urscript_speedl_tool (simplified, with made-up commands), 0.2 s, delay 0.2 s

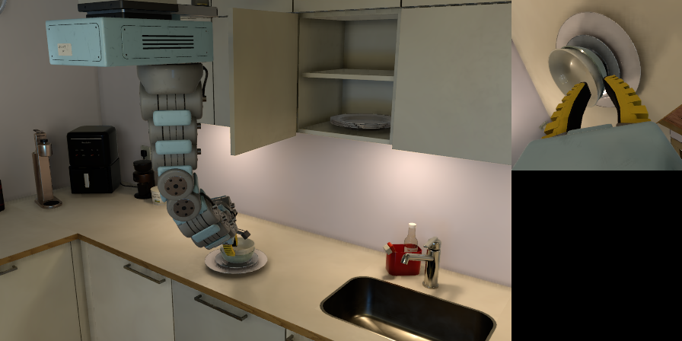R -96 790 1767, 13 85 51, -17 52 -83, 26. Base. Camera 1789, 0 26 97, 100 1 0

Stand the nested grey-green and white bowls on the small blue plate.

speedl(in_tool([0.001, 0.005, -0.173, -0.01, 0.00, 0.01]), a=5)
rq_move(119)
set_base([0.000, 0.000, 0.00])
